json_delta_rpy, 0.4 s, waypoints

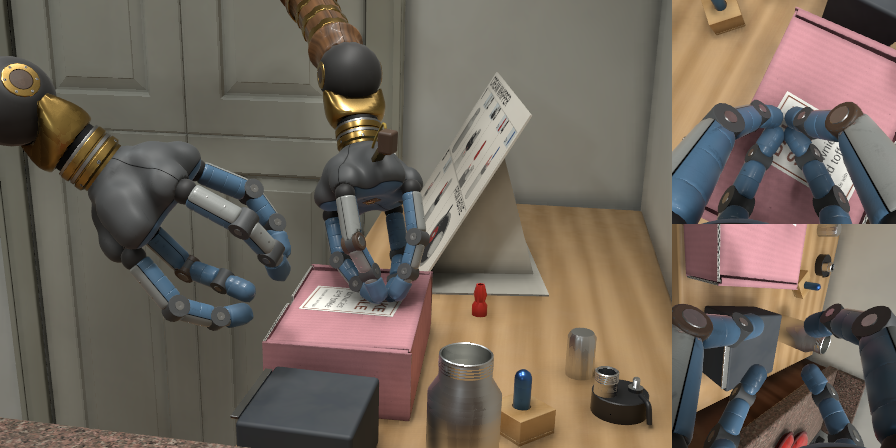R 662 -218 176, 75 21 -63, 62 -57 55, 60, tips 0 -40 179, 40 0 179, 0 40 179, -40 0 179. L 757 -26 98, 27 -51 -82, -36 -84 40, 7, tips 0 15 179, 16 1 179, 2 -11 176, -11 2 177. Base. Camera 934 -1014 494, -22 93 -30, 97 23 0

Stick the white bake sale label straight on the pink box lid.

{"right": {"position": {"x": -19.1, "y": -42.4, "z": 16.3}, "rotation": {"roll": 0.6, "pitch": -3.0, "yaw": 6.1}, "thumb": {"thumb_x": 0.0, "thumb_y": -0.4, "thumb_z": 0.4}, "index": {"index_x": 0.2, "index_y": 0.0, "index_z": 0.0}, "middle": {"middle_x": 0.0, "middle_y": 0.4, "middle_z": 0.2}, "ring": {"ring_x": 0.4, "ring_y": 0.3, "ring_z": 0.6}}, "left": {"position": {"x": -12.6, "y": -0.5, "z": 14.2}, "rotation": {"roll": 0.0, "pitch": 0.3, "yaw": 0.0}, "grip": 0.06, "thumb": {"thumb_x": 0.0, "thumb_y": -0.4, "thumb_z": -0.2}, "index": {"index_x": -0.5, "index_y": -0.4, "index_z": -0.2}, "middle": {"middle_x": -3.1, "middle_y": -5.3, "middle_z": 3.4}, "ring": {"ring_x": -4.6, "ring_y": -2.9, "ring_z": 2.4}}, "base": {"forward": 0.0, "left": -0.1, "turn_left": 0.0}}
